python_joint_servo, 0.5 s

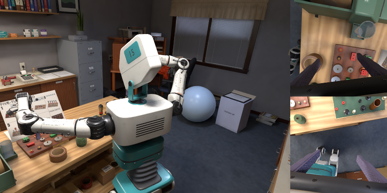R joints 148 36 -108 103 -42 98 -117, 341 -149 406, 0 0 -100, 0 -100 0, 128. L joints 91 62 -85 63 -92 95 -53, 513 520 160, 0 0 -100, 81 59 0, 128. Torso joints 382. Base. Camera -744 491 884, 77 -51 -37, -53 -85 5
right.servo_j([2.585, 0.621, -1.892, 1.791, -0.727, 1.715, -2.046])
right.gripper.move(0.128)
left.servo_j([1.589, 1.081, -1.483, 1.102, -1.609, 1.666, -0.926])
left.gripper.move(0.128)
torso.move(0.382)
base.move(0.000, 0.000, 0.000)

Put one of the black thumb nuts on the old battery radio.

right.servo_j([2.586, 0.626, -1.891, 1.795, -0.727, 1.716, -2.045])
left.servo_j([1.590, 1.075, -1.483, 1.101, -1.610, 1.667, -0.922])
base.move(-0.001, 0.000, -0.183)
